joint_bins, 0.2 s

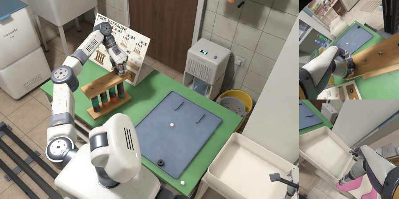R joints -33 70 76 117 86 -97 7, 354 -518 272, 0 0 -100, 100 0 0, 96, tips 15 -12 123, 21 106 124, 4 106 125, -13 107 122, -28 104 102. L joints 96 41 -86 41 124 -106 -96, 614 352 219, 0 -1 -100, 26 97 -1, 23, tips 16 -26 125, 24 -64 126, 6 -64 125, -10 -43 56, -22 -42 51. Torso joints 671. Base. Camera -203 -269 1186, 57 31 -76, 48 -88 0

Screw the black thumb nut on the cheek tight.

128 128 128 128 128 128 128 255 128 128 128 128 128 128 128 128 128 128 128 128 128 128 128 128 131 129 133 128 132 135 75 128 133 128 128 124 128 128 125 128 128 128 128 128 128 128 128 128 128 128
